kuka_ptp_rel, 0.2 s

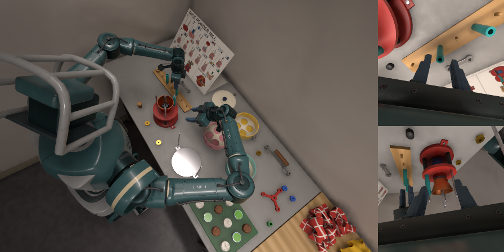R joints 96 49 -103 96 -44 61 -74, 448 -105 187, -19 68 -71, -96 -27 0, 52. L joints 94 18 -106 66 99 -78 -10, 568 108 112, 0 0 -100, 84 55 0, 37. Torso joints 389. Base. Camera 54 -354 1020, 37 23 -90, 68 -73 9

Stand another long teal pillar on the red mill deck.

L: PTP_REL {A1 -1.52, A2 -0.24, A3 -0.25, A4 -0.37, A5 -0.92, A6 1.21, A7 0.07}
